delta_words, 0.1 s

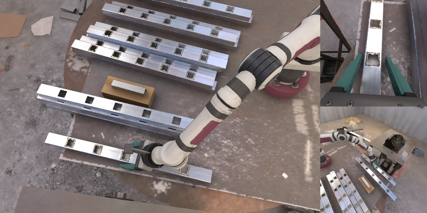R -136 795 169, -62 77 16, 23 -1 97, 56. Camera 815, -3 92 40, 100 3 0

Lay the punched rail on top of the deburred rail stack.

R left 1 down 1 near 1 tipaway 0
